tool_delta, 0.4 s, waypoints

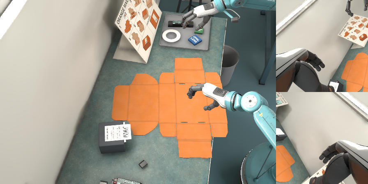R 186 981 1069, -45 89 3, -88 -44 -18, 53, tips 15 13 125, 21 81 125, 4 81 125. L 178 979 672, -41 89 18, 70 44 -56, 53, tips 15 -12 124, 21 -80 126, 4 -81 125. Base. Camera 2114, -4 80 59, 100 5 0

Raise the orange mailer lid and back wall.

R511451600500500500501t500500500i500500501m500501500 L512549599500500500501t500500500i500500500m500500500 B500500500
